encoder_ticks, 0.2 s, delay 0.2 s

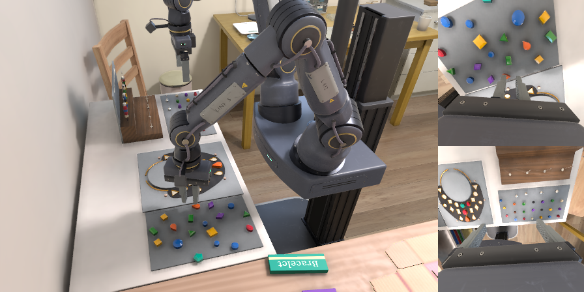R joints -12 12 6 99 -21 77 24, 408 -178 1034, 0 0 -100, 0 -100 0, 110. L joints -15 35 -18 101 -13 46 74, 468 212 849, 0 -1 -100, 91 -42 0, 20. Torso joints 463. Camera 555 830 1497, -21 -77 -61, -97 26 0
1909,2184,2111,3169,1812,2922,2318,110,1881,2446,1843,3202,1900,2568,2888,20,463

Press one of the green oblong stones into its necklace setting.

1909,2184,2111,3170,1812,2921,2319,110,1909,2449,1804,3179,1930,2572,2949,20,463
